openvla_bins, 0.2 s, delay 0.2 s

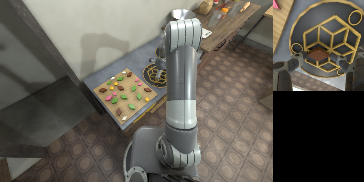R 196 -149 948, 1 52 86, 32 -81 49, 63, tips 0 -44 176, 30 113 167, 0 42 178, -30 113 166. Camera 784, 0 -54 -84

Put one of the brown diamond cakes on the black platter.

127 132 135 128 128 128 81 128 128 128 128 128 128 128 128 128 128 128 128
